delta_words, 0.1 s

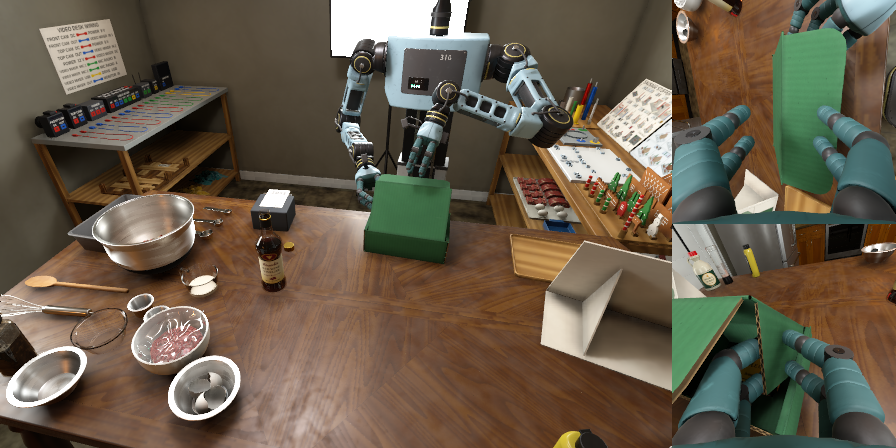R 110 570 950, 12 34 -93, -98 20 -5, 0, tips 19 -9 131, 19 6 130, -19 8 130, -19 -7 130. L 227 462 952, -35 83 -43, 24 53 82, 66, tips 19 41 131, 19 -41 131, -19 -41 131, -19 41 131. Base. Camera 1581, -1 56 83, 100 1 0

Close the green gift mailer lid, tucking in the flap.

R right 1 near 1 tipaway 0t500510496i500492497m500492497r500512493 L left 5 down 8 away 1 tipnear 1 tipright 1 open 1t500500500i500500500m500499500r500499500 B500500500
